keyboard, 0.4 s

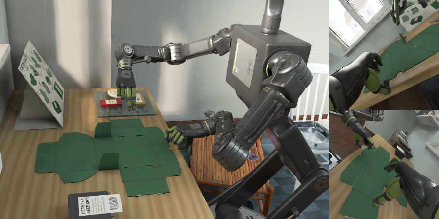R -99 617 1355, 3 99 -14, 20 -14 -97, 96, tips 15 -12 123, 23 106 124, 6 106 125, -10 40 66, -21 39 60. L 81 710 1185, -53 84 -13, 82 54 19, 29, tips 16 -16 107, 16 -77 108, 6 -44 74, -10 -40 66, -22 -39 60. Base. Camera 739, 3 42 91, 100 -7 0

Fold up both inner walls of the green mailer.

R> a1 f11 w10 i2 j1 x27 thumb 0 20 1 index 1 -19 1 middle 0 -17 0
